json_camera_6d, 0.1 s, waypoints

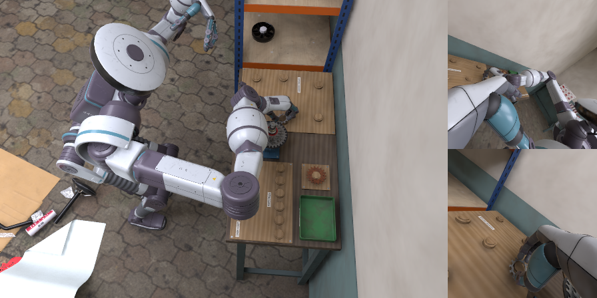R 243 -136 1769, 26 44 86, 95 -27 -15, 28, tips 21 33 153, 33 81 154, 9 84 154. L -124 -422 1587, -51 85 -9, -86 -51 7, 119, tips 21 14 152, 30 -130 154, 6 -130 154. Base. Camera 2341, -2 -48 -88
{"right": {"position": [0.243, -0.136, 1.769], "rotation": [-0.162, -0.855, 0.492, 0.951, -0.270, -0.155], "gripper": 0.028, "thumb": [0.021, 0.033, 0.153], "index": [0.033, 0.081, 0.154], "middle": [0.009, 0.084, 0.154]}, "left": {"position": [-0.124, -0.422, 1.587], "rotation": [-0.016, -0.118, -0.993, -0.860, -0.505, 0.074], "gripper": 0.119, "thumb": [0.021, 0.014, 0.152], "index": [0.030, -0.130, 0.154], "middle": [0.006, -0.130, 0.154]}, "base": [0.000, 0.000, 0.000]}

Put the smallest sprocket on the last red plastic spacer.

{"right": {"position": [0.243, -0.136, 1.768], "rotation": [-0.163, -0.855, 0.492, 0.950, -0.270, -0.155], "gripper": 0.014, "thumb": [0.023, 0.049, 0.149], "index": [0.032, 0.074, 0.152], "middle": [0.009, 0.075, 0.151]}, "left": {"position": [-0.123, -0.422, 1.587], "rotation": [-0.016, -0.118, -0.993, -0.860, -0.505, 0.074], "gripper": 0.119, "thumb": [0.021, 0.013, 0.152], "index": [0.030, -0.130, 0.154], "middle": [0.006, -0.130, 0.154]}, "base": [0.000, 0.000, 0.000]}
